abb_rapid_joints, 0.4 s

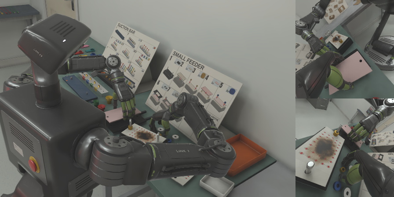R joints 74 30 -78 87 99 -63 -40, 483 -23 817, 0 1 -100, -1 100 1, 31, tips 15 24 124, 24 69 125, 6 70 126, -10 41 63, -22 39 57. L joints 76 49 -77 89 116 -79 -67, 451 180 844, -5 0 -100, 24 97 -1, 80, tips 15 0 125, 21 -95 125, 4 -95 125, -13 -95 121, -27 -91 108. Torso joints 319. Base. Camera -315 -624 1563, 66 56 -50, 67 -74 5
T_ROB_R: MoveAbsJ [73.9,29.8,-78.0,87.1,99.1,-62.8,-40.4], vmax, fine, tool0;
T_ROB_R: g_MoveTo 31.0;
T_ROB_R: Set_thumb [14.7,23.9,124.0];
T_ROB_R: Set_index [24.0,69.4,125.2];
T_ROB_R: Set_middle [6.2,70.5,125.7];
T_ROB_R: Set_ring [-10.1,40.9,62.5];
T_ROB_R: Set_little [-21.8,39.3,56.6];
T_ROB_L: MoveAbsJ [76.3,48.7,-76.9,88.8,116.5,-79.2,-66.8], vmax, fine, tool0;
T_ROB_L: g_MoveTo 79.5;
T_ROB_L: Set_thumb [15.1,-0.4,124.8];
T_ROB_L: Set_index [20.7,-94.8,124.9];
T_ROB_L: Set_middle [3.9,-95.1,125.0];
T_ROB_L: Set_ring [-12.9,-95.1,121.4];
T_ROB_L: Set_little [-27.2,-90.9,108.5];
Set_torso [319.3];
Set_base [0.0,0.0,0.0];

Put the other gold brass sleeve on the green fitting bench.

T_ROB_R: MoveAbsJ [75.8,30.0,-77.0,88.0,99.9,-64.7,-38.9], vmax, fine, tool0;
T_ROB_R: g_MoveTo 31.2;
T_ROB_R: Set_thumb [14.8,24.0,124.0];
T_ROB_R: Set_index [24.0,70.2,125.2];
T_ROB_R: Set_middle [6.1,70.8,125.7];
T_ROB_R: Set_ring [-10.0,41.0,64.5];
T_ROB_R: Set_little [-21.7,39.6,58.1];
T_ROB_L: g_MoveTo 64.5;
T_ROB_L: Set_thumb [14.1,-11.4,124.8];
T_ROB_L: Set_index [20.7,-86.8,125.9];
T_ROB_L: Set_middle [4.1,-90.8,125.0];
T_ROB_L: Set_ring [-11.9,-93.1,121.4];
T_ROB_L: Set_little [-27.1,-90.8,108.5];
Set_base [0.1,0.1,0.0];
